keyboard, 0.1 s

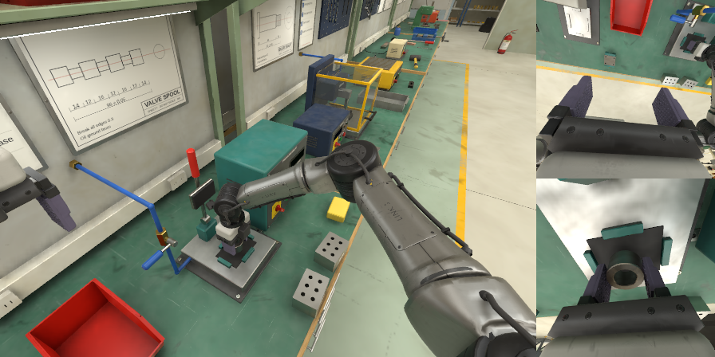R -98 647 495, 0 100 0, 52 0 86, 50. L -271 225 164, 0 100 0, 52 0 85, 94. Base. Camera 728, 0 63 78, 100 0 0

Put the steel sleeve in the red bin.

R> a7 r13 s15 x10
